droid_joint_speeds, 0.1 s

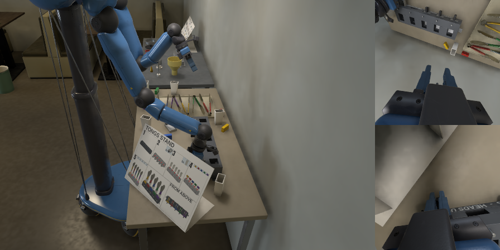R joints 25 20 56 -6 -88 155, 446 -411 44, -23 0 -97, -1 100 0, 11. L joints -29 13 129 0 -108 -149, 490 -9 400, 49 -27 -83, 4 96 -29, 33. Torso joints 837. Base. Camera 299 -1364 992, 10 81 -58, 99 -10 4

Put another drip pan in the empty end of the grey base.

[-0.06, 0.24, -0.39, 0.03, 0.19, 0.06, 1.00, 0.00, 0.00, 0.01, 0.00, 0.00, 0.00, 0.65, 0.000, 0.000, 0.000, 0.00]
